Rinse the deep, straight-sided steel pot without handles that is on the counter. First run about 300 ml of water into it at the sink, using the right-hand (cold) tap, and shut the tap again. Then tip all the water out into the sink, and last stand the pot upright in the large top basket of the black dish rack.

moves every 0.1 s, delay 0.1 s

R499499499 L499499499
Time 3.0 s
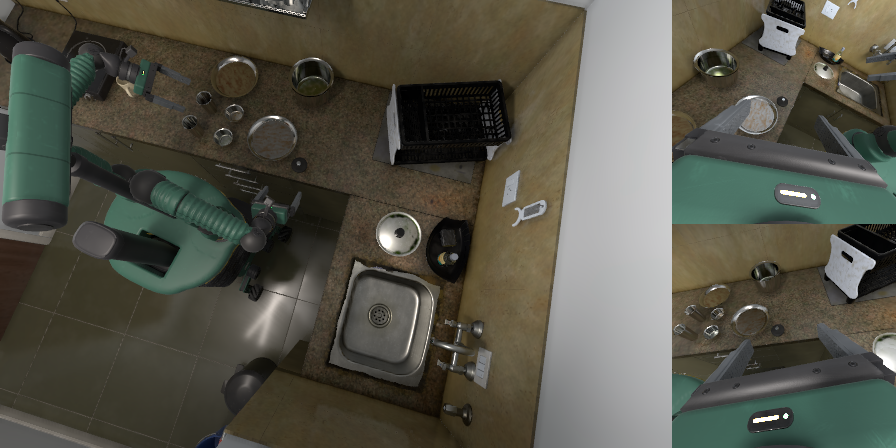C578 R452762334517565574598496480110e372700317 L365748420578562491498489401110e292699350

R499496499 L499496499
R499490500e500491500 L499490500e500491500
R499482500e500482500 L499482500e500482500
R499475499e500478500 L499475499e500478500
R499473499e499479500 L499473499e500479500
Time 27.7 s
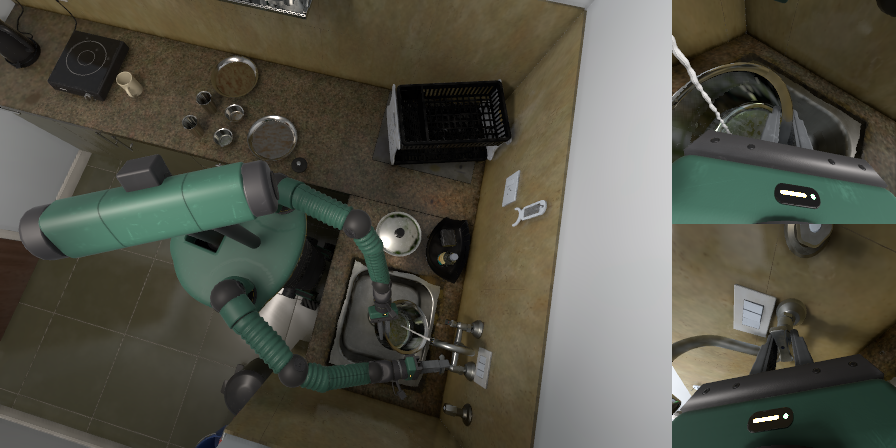C578 R599801182600503508501586448024e465757188 L548841200509560421401496486015e515741300

hold
hold
hold
hold
hold
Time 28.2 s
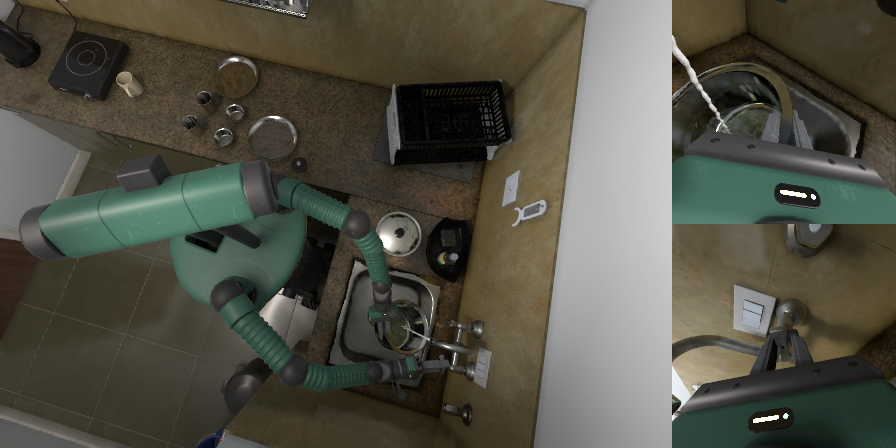C578 R599801182600503508501586448024e465757188 L548841200509560421401496486015e515741300

hold
hold
hold
hold
hold
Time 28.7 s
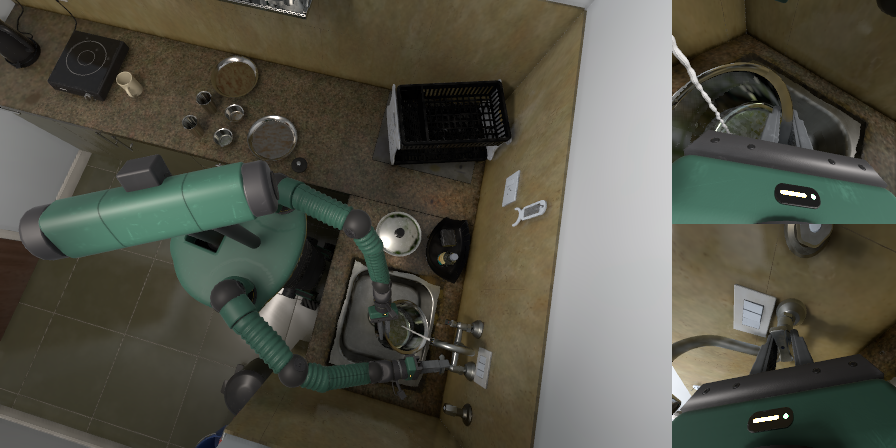C578 R599801182600503508501586448024e465757188 L548841200509560421401496486015e515741300

hold
hold
hold
hold
hold
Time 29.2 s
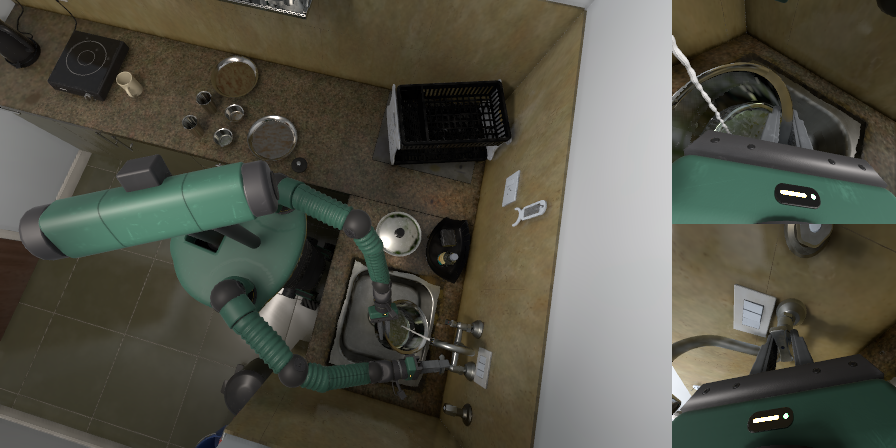C578 R599801182600503508501586448024e465757188 L548841200509560421401496486015e515741300

hold
hold
hold
hold
hold
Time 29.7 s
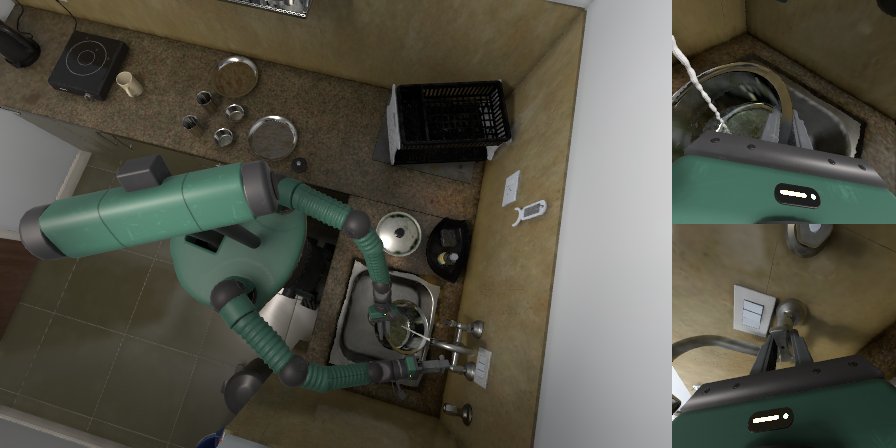C578 R599801182600503508501586448024e465757188 L548841200509560421401496486015e515741300

hold
hold
hold
hold
hold
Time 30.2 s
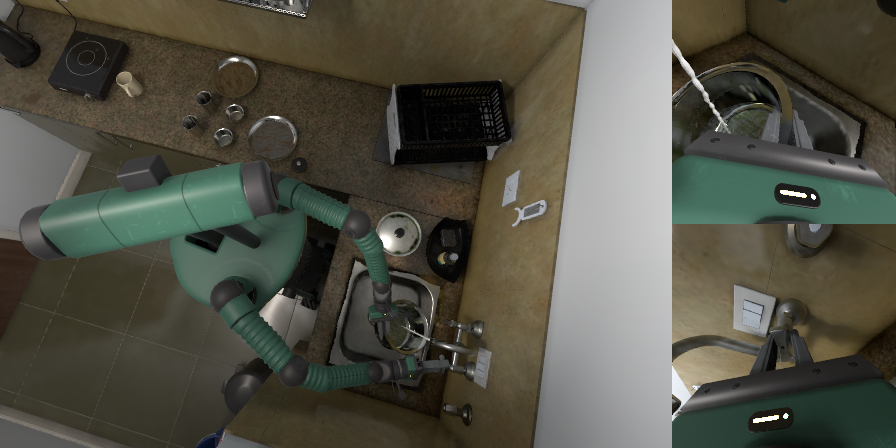C578 R599801182600503508501586448024e465757188 L548841200509560421401496486015e515741300

R498499501496500500500
R498499501492500501500
R498499501487500502500
R498499501483499503500
R498499501482499504500
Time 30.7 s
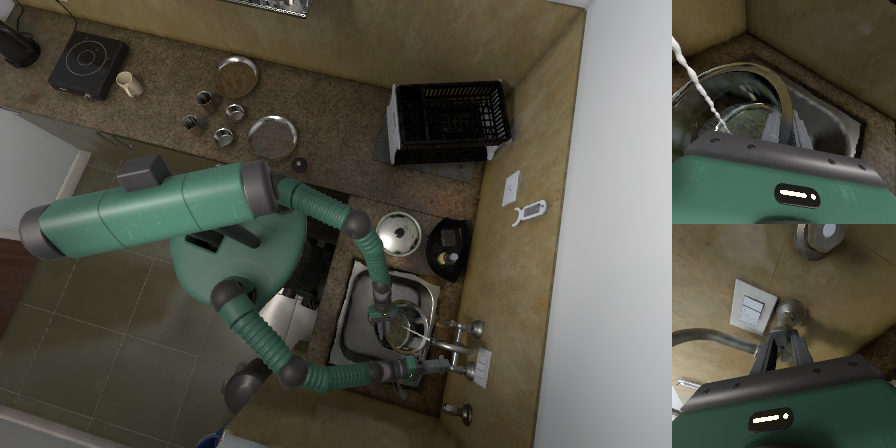C578 R599801182599509506498576435024e465753189 L548841200509560421401496486015e515741300

R498499501482499504500
R498499500482499504500
R498499500482499504500
R498499500481500505500
R498499500481500505500
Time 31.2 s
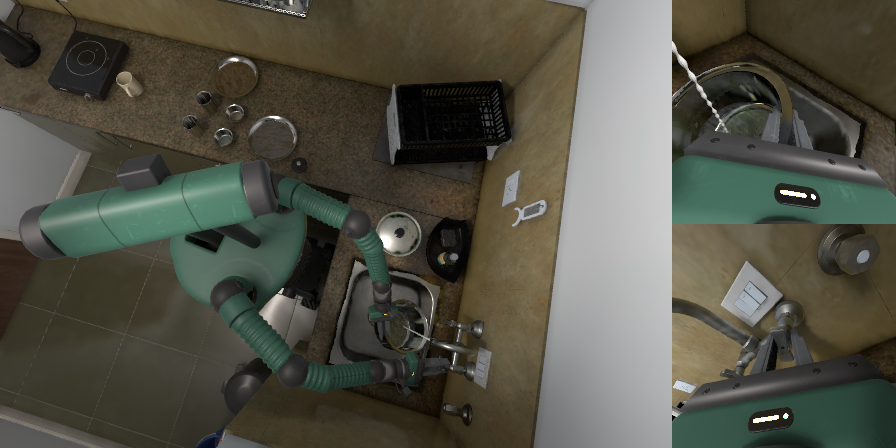C578 R598802181598519502492550414024e466745191 L548841200509560421401496486015e515741300

R498499500482499505500
R498499500483499505500
R498499500482499505500
R498499500482499505500
R498499500482499505500
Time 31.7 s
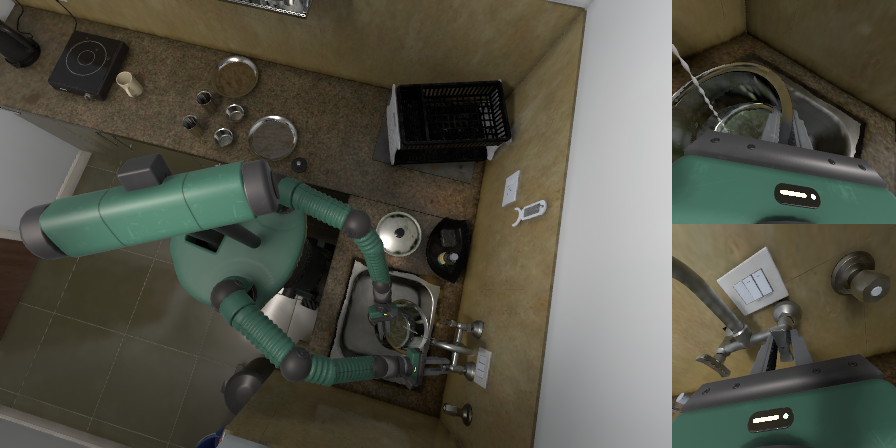C578 R598802181596527494489521403024e469738197 L548841201509560421401496486015e515741300

R498499500483499504500
R498499500486499504500
R498498500490499503500
hold
R498498500497498500500
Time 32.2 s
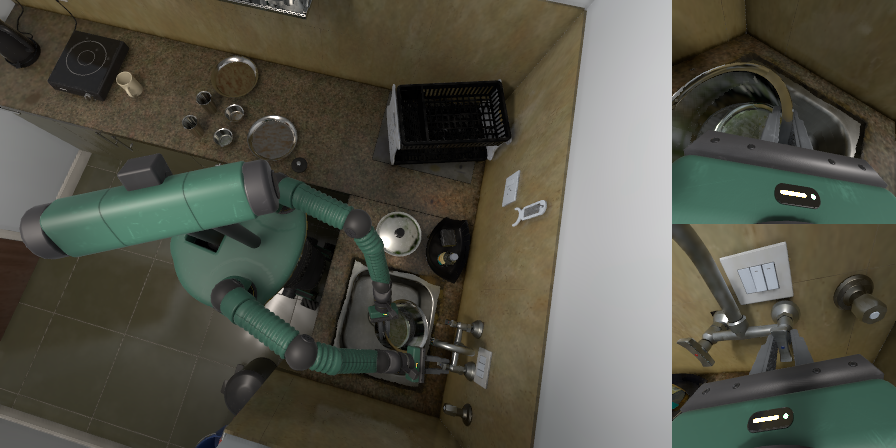C578 R598802181594532487487497401024e473732206 L548841201509560421401496486015e515741300

hold
hold
R497498500498498499523
hold
R497497501
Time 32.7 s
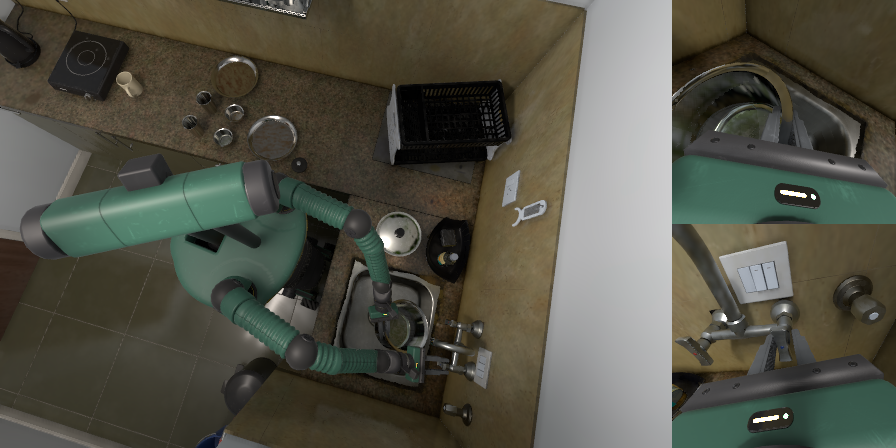C578 R598802180594532487488496401043e473732206 L548841200509560421401496486015e515741300

R495496503
R490494504
R482491505501500499500
R470487507502500499500
R459483509503499500500 L499495502
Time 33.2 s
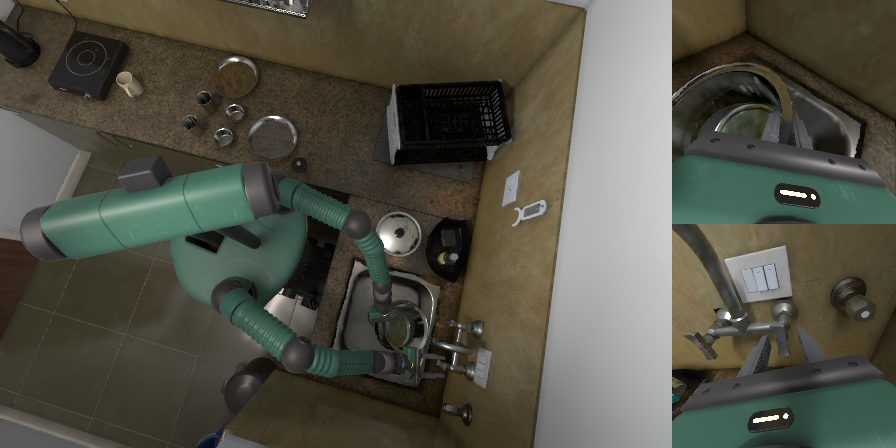C578 R591800181594531488488497401047e470725205 L548841200509560421401496486015e515741300

R454479515503498503500 L496492500500499499500
R453477520502498505500 L492487498498498501500
R454475525501497508500 L485479495496496504500
R456475529501496510500 L480473493495495507500
R457474530501495511500 L476467491493494509500
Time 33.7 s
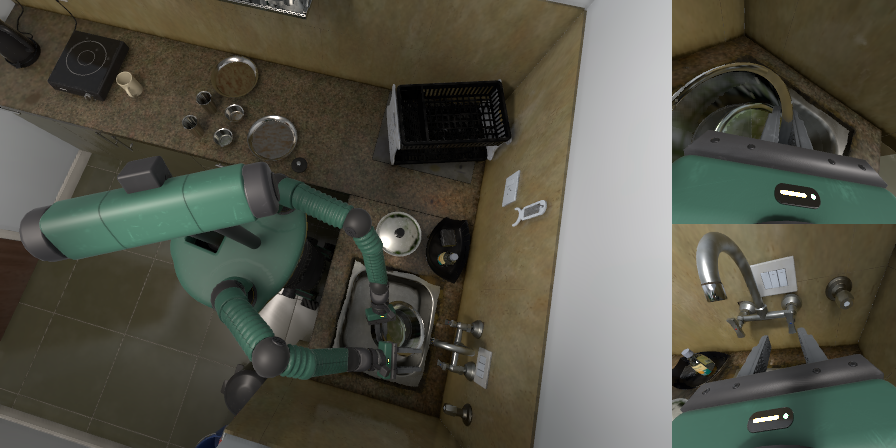C578 R567789191591541493492499400047e453702210 L542834197508558419403486481015e514737302

R457474530501495511500 L474464489491493510500
R456474529501495510500e457470514 L475465491491493511500
R457475529501496510500e456475513 L479469494491494512500
R463479525500496509500 L486475498492496510500
R470483522500496508500 L492480501493497508500
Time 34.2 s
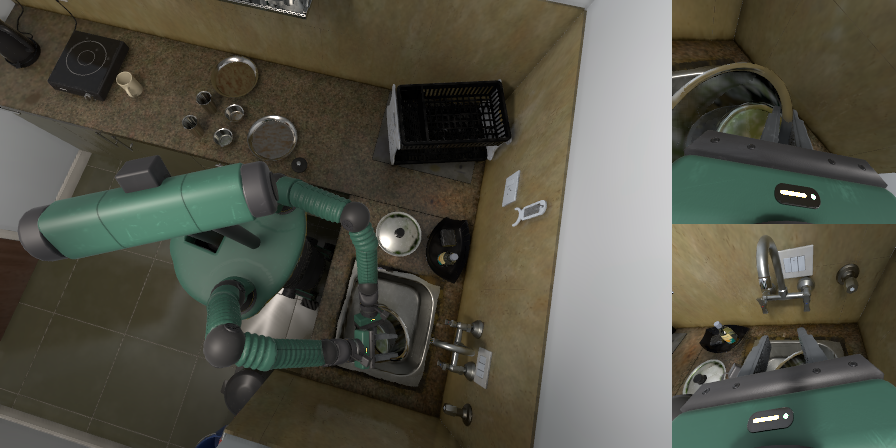C578 R547777204583555499499500400047e435688218 L531820193506547412412461474015e513730304

R475485519500497507500 L495482503493497508500
R479487515500498506500 L495482505492496509500
R483490512500498504500 L495480505490496511500
R490494509 L499482508491497511500
R496497505500500501500 L503485510491498510500
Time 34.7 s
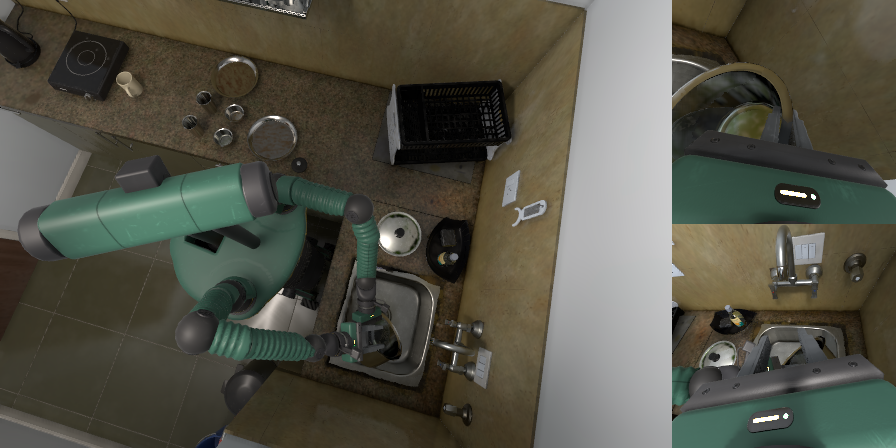C578 R535771211577564503504500400047e421682228 L528811194503532405425438477015e517732312

L507488511492498508500
L509490512492498508500
L509490512492499508500
L508490512492499508500
L509490513492499508500
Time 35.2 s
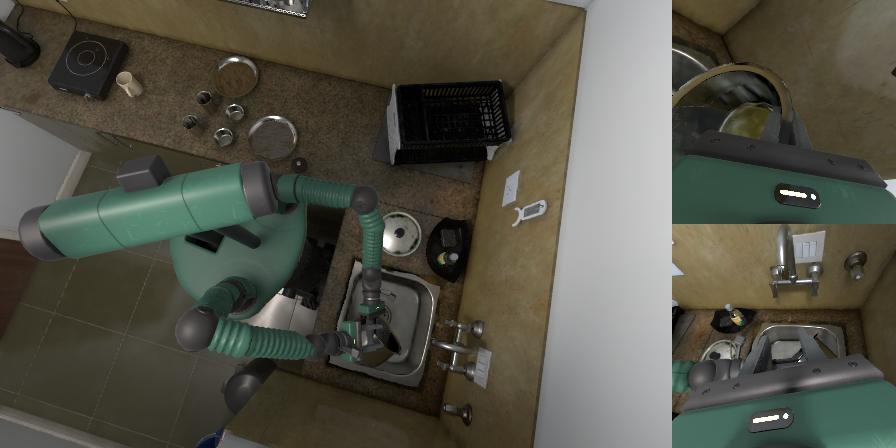C578 R535771211577564502503500400047e421682228 L533807200501518402438423485015e521738321

L511491513491499509500
L513493514491499509500
L514493515491499509500
L516495517491499510500
L517496517490500510500
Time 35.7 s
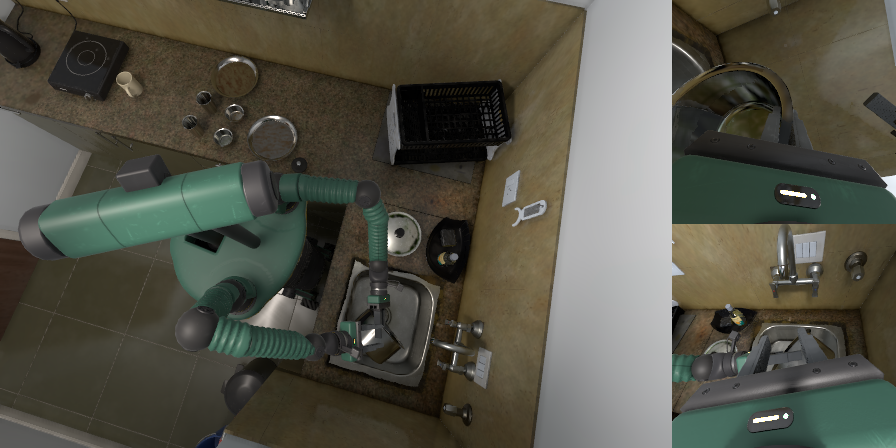C578 R535771211577564502503500400047e421682228 L541805207499503400453412498015e524746327

L518497517490500510500
L518497517490499511500
L517497516491498511500
L514498514492499509500
L509498510494500506500
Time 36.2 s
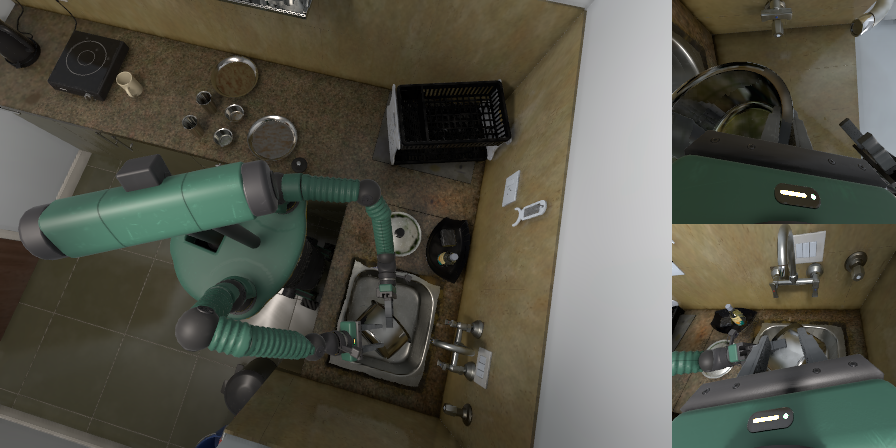C578 R535771212577564502503500400047e421682228 L550805215501487401471405513015e525756331

L505497506496499504500
L502496503
L499497501498500502500
hold
hold
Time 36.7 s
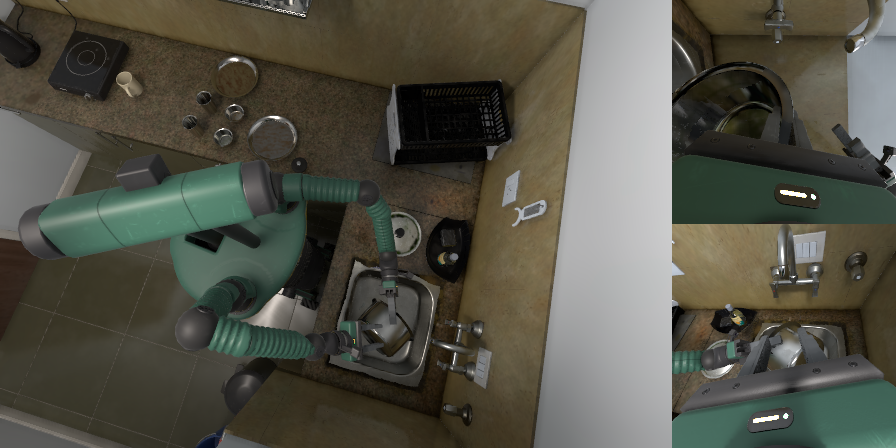C578 R535771212577564502503500400047e421682228 L552805217501484401475405515015e525759331

hold
hold
R497498502
R497498503
hold
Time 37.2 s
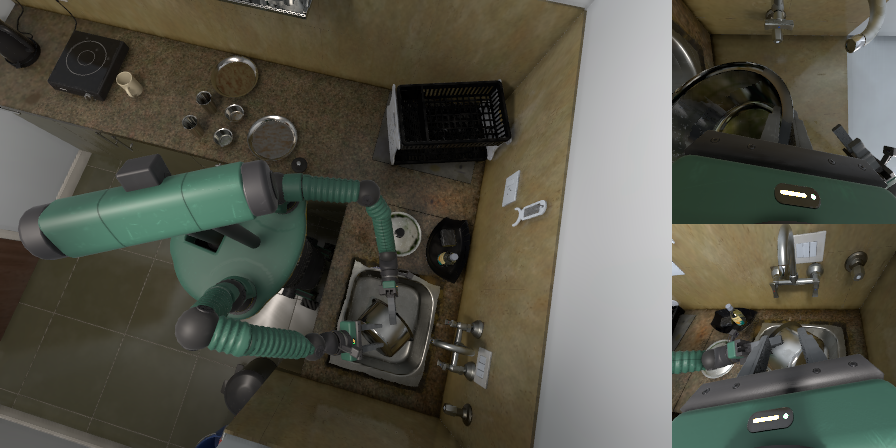C578 R535771212577564503503500400047e421682229 L552805217502484401474405515015e525759331

hold
hold
L497497500500500500500
L494497499501500498500
L489496498504500494500e499484497
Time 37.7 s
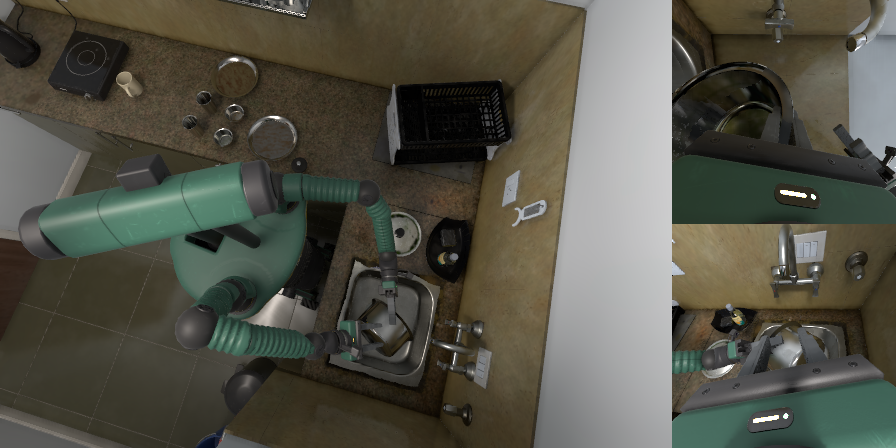C578 R535771212577564502503500400047e421682229 L551805216501486401473405514015e525757331

L485496496506500491500e498477497
L482496494509501489500e498476498
L480497493510501488500
L479496494510501487500
L478497494509501487500
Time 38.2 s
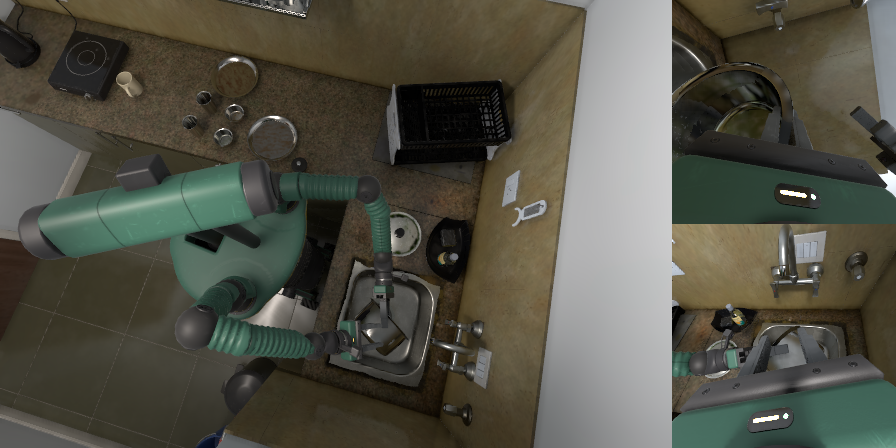C578 R535771212577564502503500400047e421682229 L542805213500504400452412496015e524743331

L479497494510501487500
L480497494510501487500
L481496497510501487500
L483495501511501487500
L486495508511501487500
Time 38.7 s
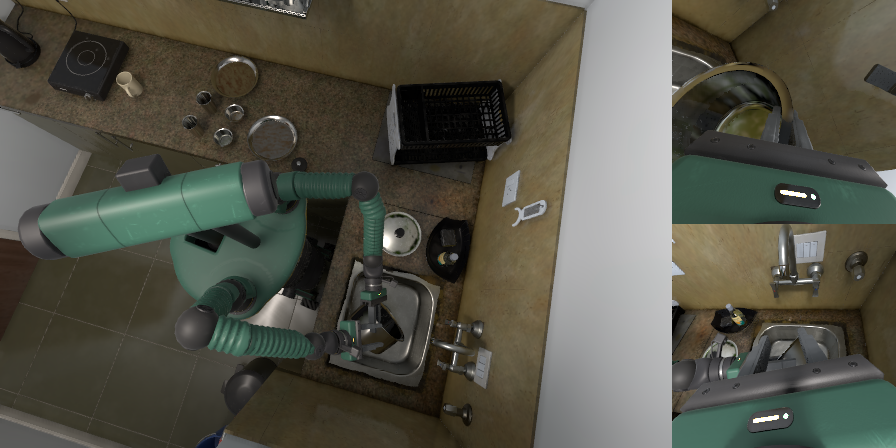C578 R535771212577564502503500400047e421682228 L533805211504526403432430479015e519728328

L490494515510501486500
L494493523510501486500
L497493527511500486500
L499492529511500486500
L499492529511501486500
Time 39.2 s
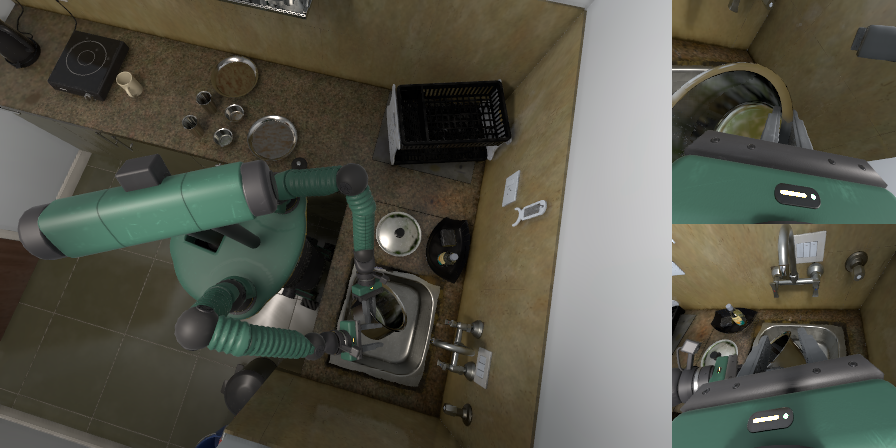C578 R535771212577564503503500400047e421682228 L530803221512543410418453467015e510712327

L500492529511501486500
L500492529511500486500
L501491529511500486500
L503491530511500486500
L509490532510500487500
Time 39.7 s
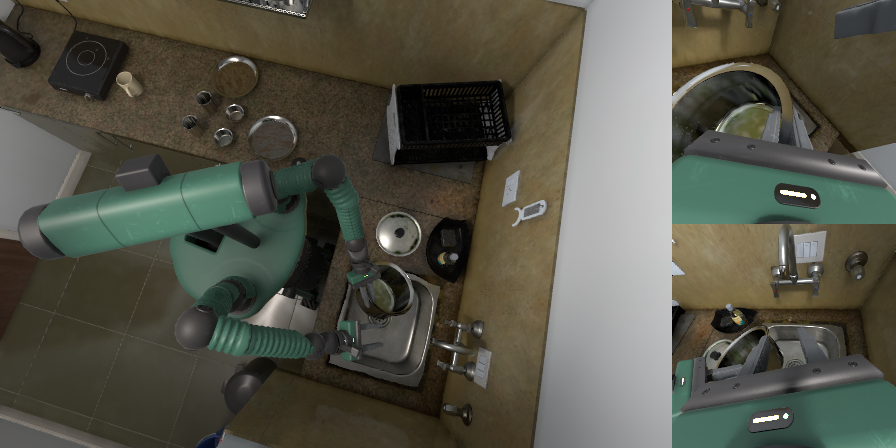C578 R535771212577564502503500400047e421682228 L531800236524556421410483460015e494696326

L516488535509499489500
L525485539508499490500
L531484542508498490500
L534483543508498490500
L534482543508498491500
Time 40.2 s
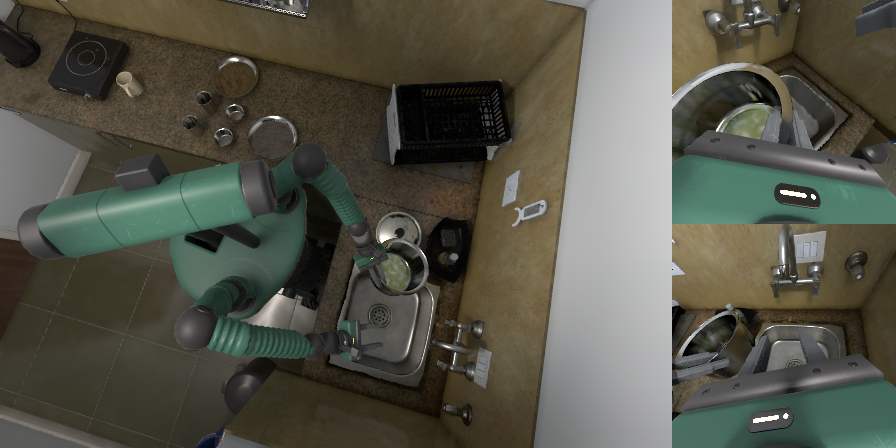C578 R535771212577564503503500400047e421682228 L544793258538563433410509458015e480687332

L534481543507498491500
L533481542507498490500
L532481543507497491500
L531481543507496493500
L529480544505494494500
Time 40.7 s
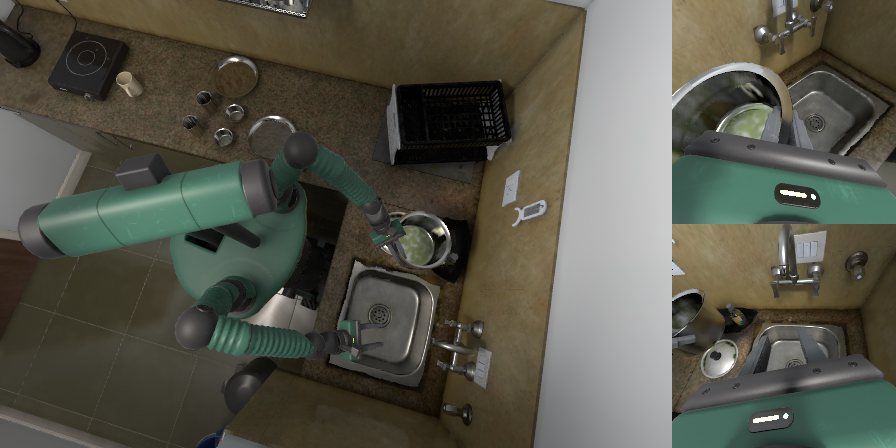C578 R535771212577564502503500400047e421682228 L562785281549565442414526456015e476685337

L527480545504493495500
L525480546503492497500
L524479547502491498500
L523479548501490498500
L523479547501490498500
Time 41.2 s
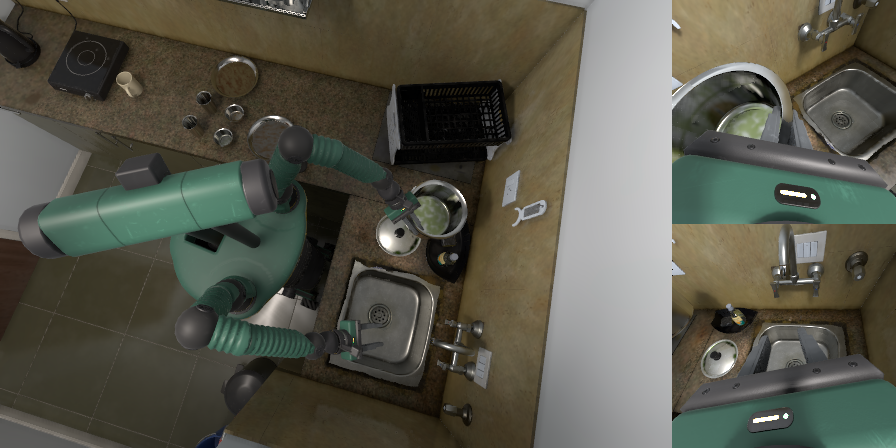C578 R535771212577564502503500400047e421682228 L575777303558566452421529446015e473684340

L523479547501491498500
L523479547501491498500
L523479548501490498500
L523480547502490498500
L522482547502491498500
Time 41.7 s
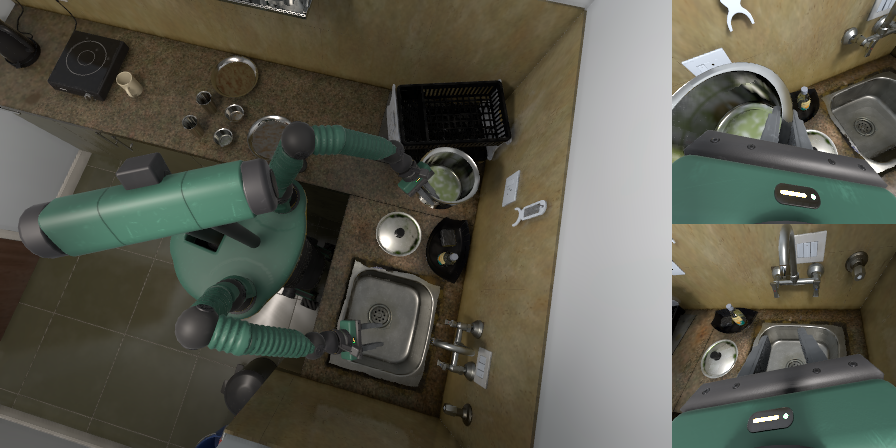C578 R535771212577564502503500400047e421682228 L590767331566566464433529432015e476685344

L522485547502491498500
L523490548501491498500
L524494548501491498500
L524496549502491499500
L524497548502491499500
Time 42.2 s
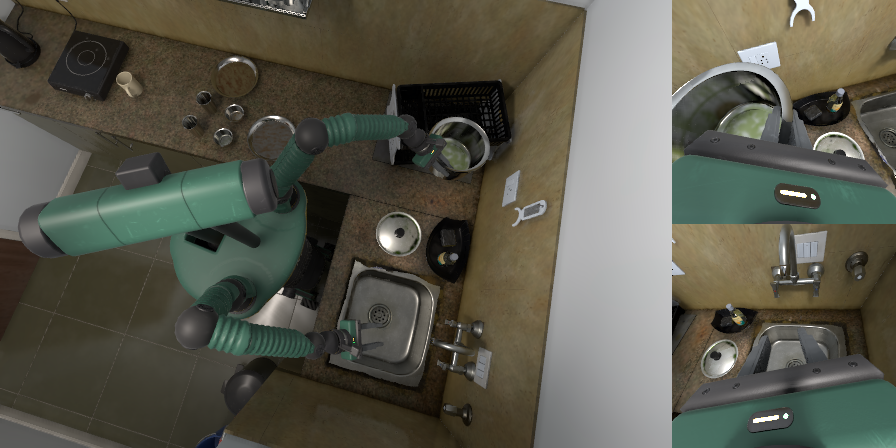C578 R535771212577564502503500400047e421682228 L603764357570566474444529422015e486691350

L524497547502491498500
L523497548502491498500
L523497548502491498500
L523497549502491498500
L524497548502491498500
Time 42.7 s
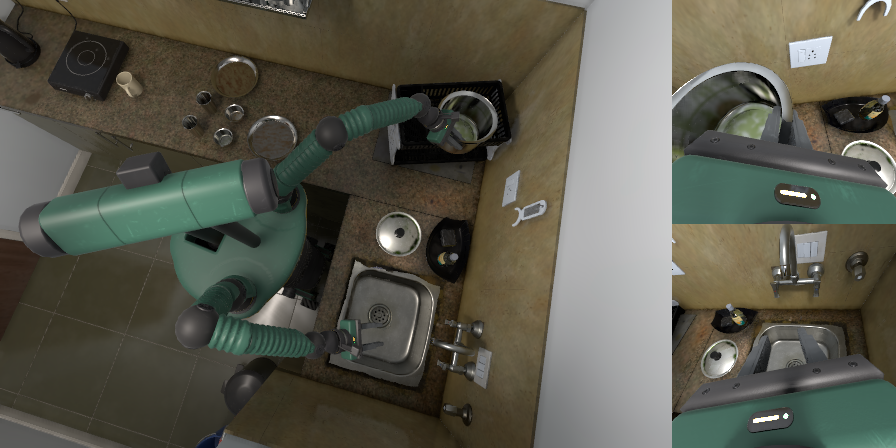C578 R535771213577564502503500400047e421682228 L617765384573567486457528414015e499703357

L524497548503491498500
L521496543502492498500
L517496537502493498500
L512496526502495498500
L507495515502497499500
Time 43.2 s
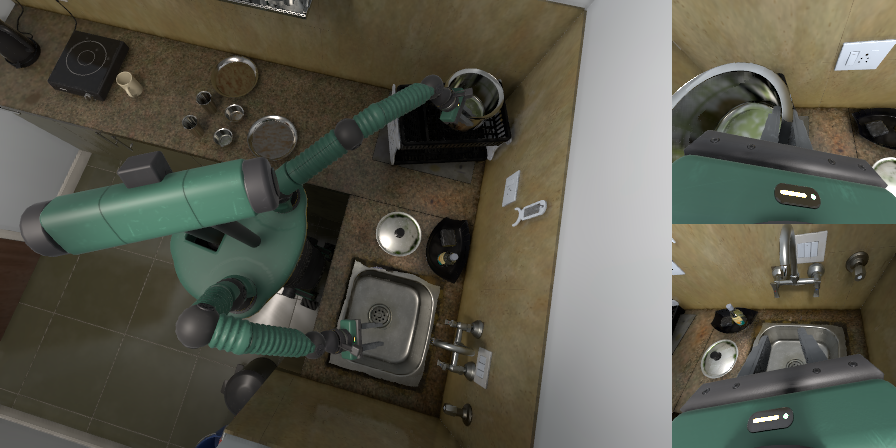C578 R536771213577564502503500400047e421682228 L628766405574567496469529410015e510722366

L502494506
hold
L498495498
L497495498502500499500
hold
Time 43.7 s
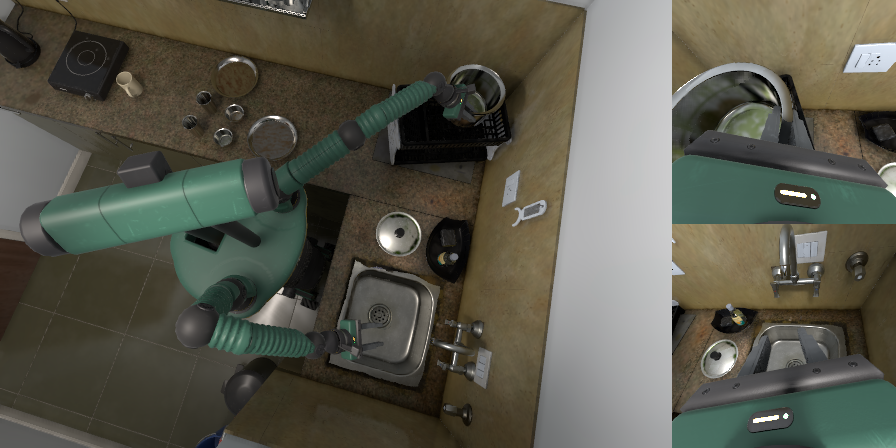C578 R535771212577564502503500400047e421682228 L629766407575567497470529409015e511726368

L498496499503500499500
hold
hold
L497495500502500499500
hold
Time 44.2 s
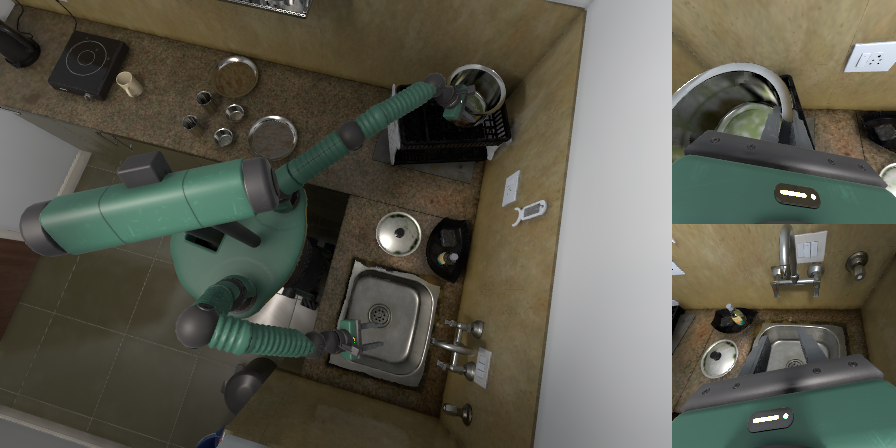C578 R535771213577564502503500400047e421682228 L629766407575566497470530410015e511725367

L497498499502499499500
L497504499
L497512499
L497520501503499499500
L497525501
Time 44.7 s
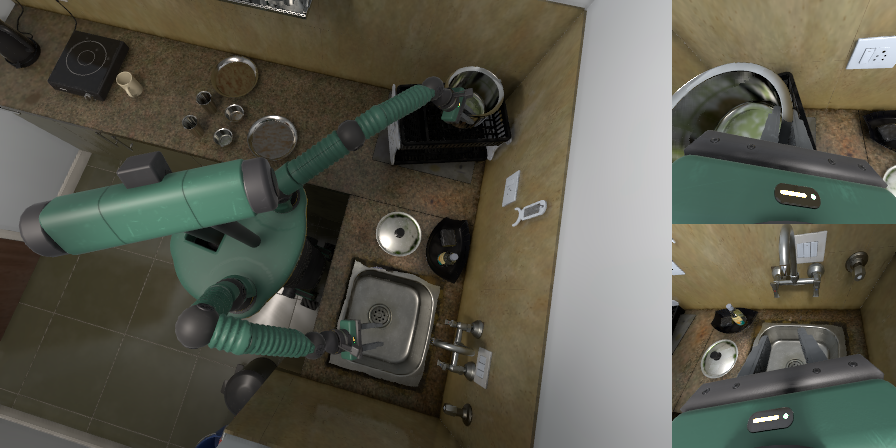C578 R535771212577564502503500400047e421682228 L629770407575566498471531410015e510724367

L497523500502499499500
L497518499
L497511500
L497505499
L497502499
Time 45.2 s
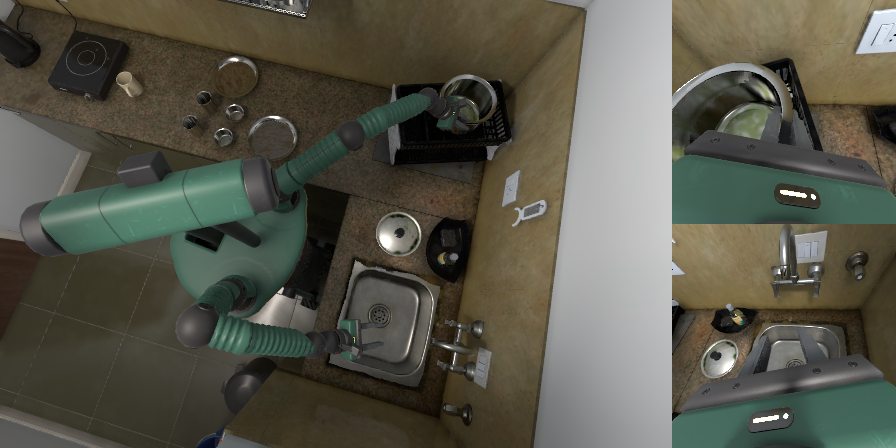C578 R535771213577564502503500400047e421682228 L629782407576565500472532410015e511724367

L497500499502500499500
hold
hold
R499499500
hold
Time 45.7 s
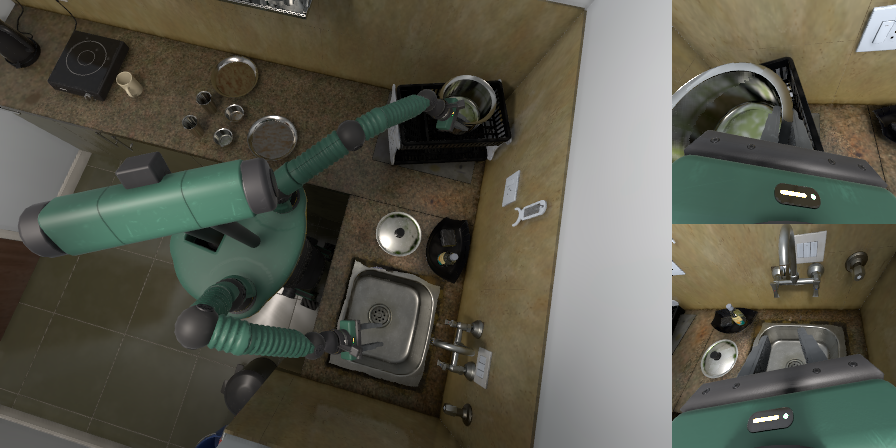C578 R535771212577564502503500400047e421682228 L629783407576565501472533410015e510724367

L498499499501500500538
hold
L498498499
hold
L497496499
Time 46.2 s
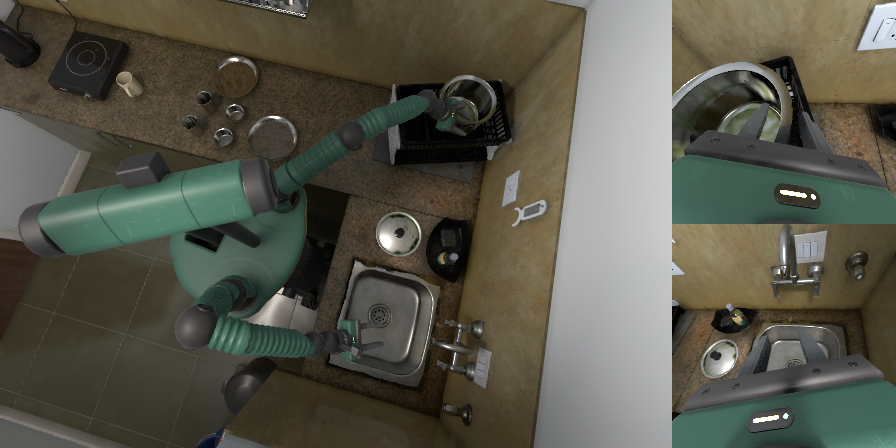C578 R535771212577564502503500400047e421682228 L629783407576565501472534410053e510724367

hold
L495495499
L493493499
L487488499
L480482499
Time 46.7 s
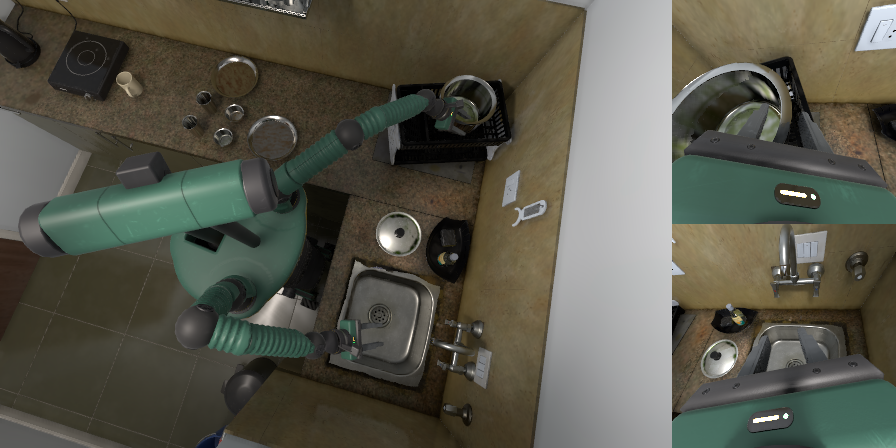C578 R535771212577564502503500400047e421682228 L626781407576565501472534410053e508720366

L472475499
L465470499
L463468499
L463469498
L469474499
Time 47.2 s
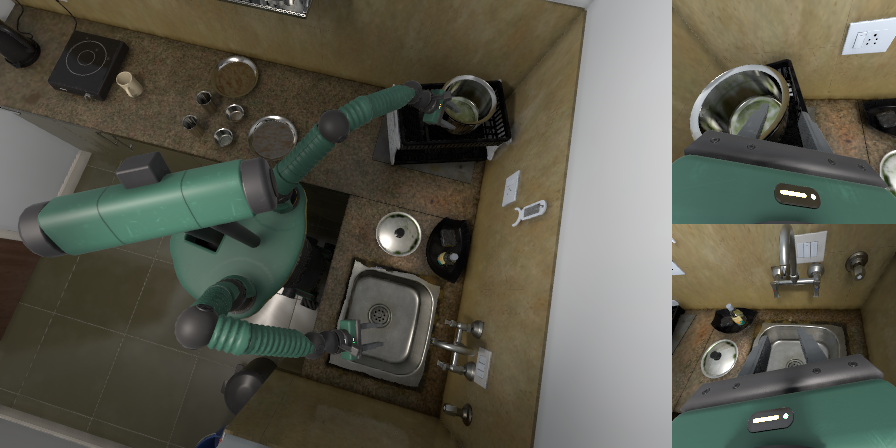C578 R535771212577564502503500400047e421682228 L609767407577564502473535410053e494702363

L478481499
L487489500
hold
hold
hold
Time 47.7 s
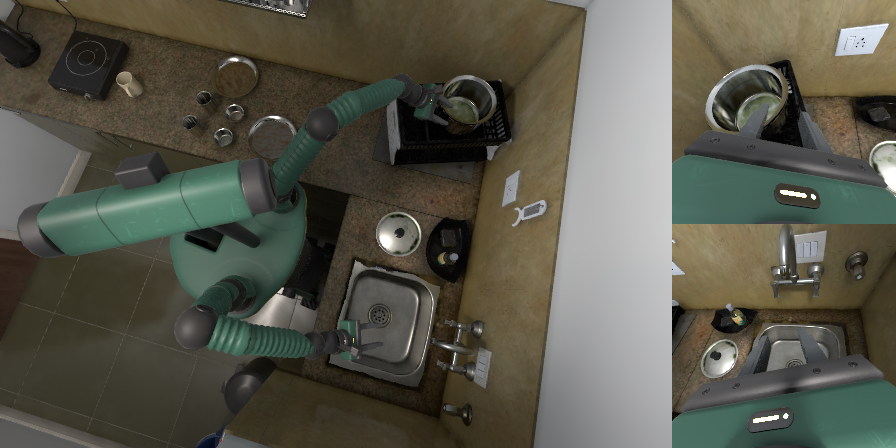C578 R535771212577564502503500400047e421682228 L604762407576564501472534410053e490697362

L498498499
hold
hold
L497497498
hold
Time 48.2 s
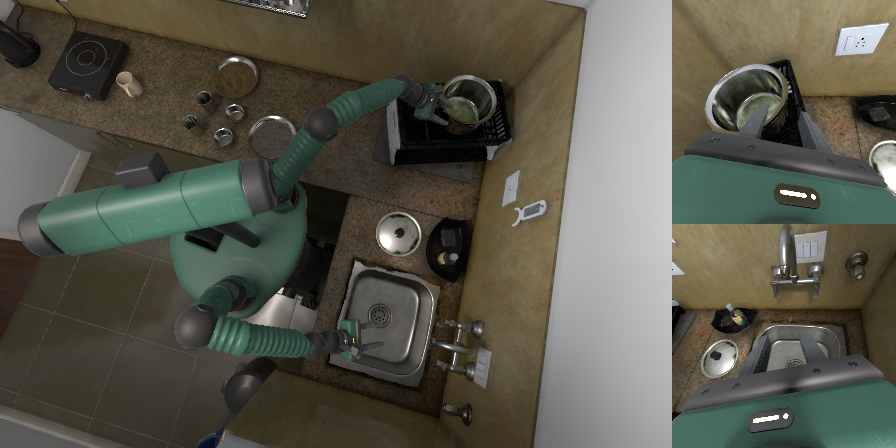C578 R535771212577564502503500400047e421682228 L603762407576565501472534410053e490697361

L498498498
hold
hold
hold
hold
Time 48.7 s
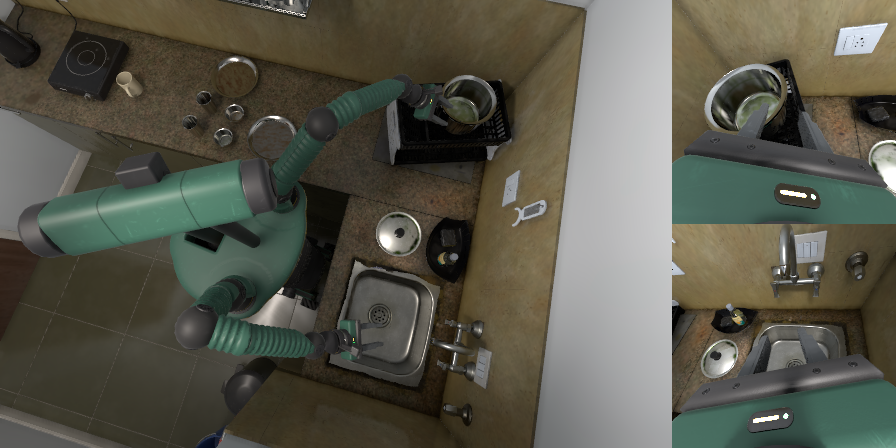C578 R535771212577564502503500400047e421682228 L603762406576565501472534410053e489697361

hold
hold
hold
hold
hold
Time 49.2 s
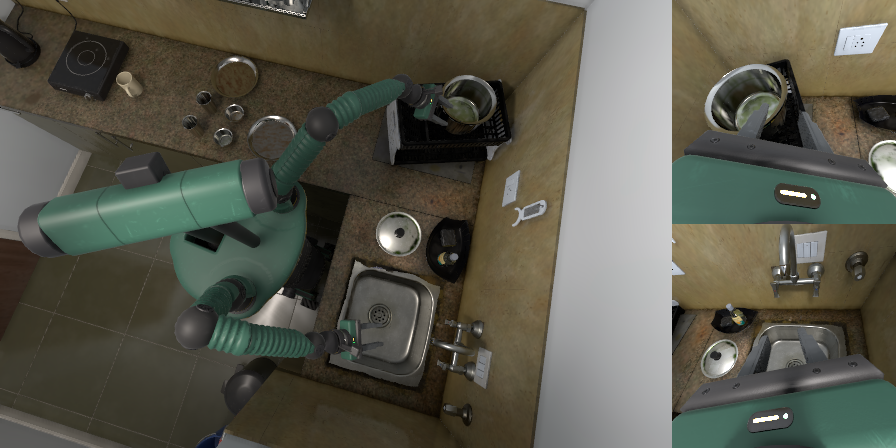C578 R535771212577564502503500400047e421682228 L603762406576565501472534410053e489697361

hold
hold
hold
hold
hold
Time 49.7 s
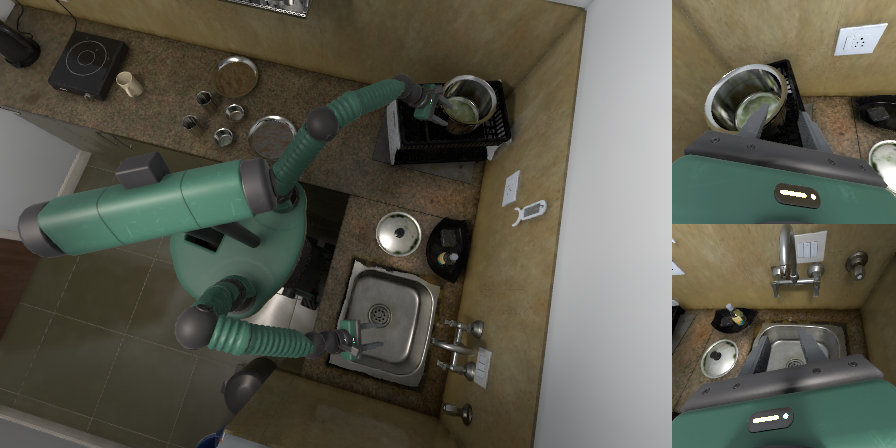C578 R535771212577564502503500400047e421682228 L603762406576565501472534410053e489697361

done
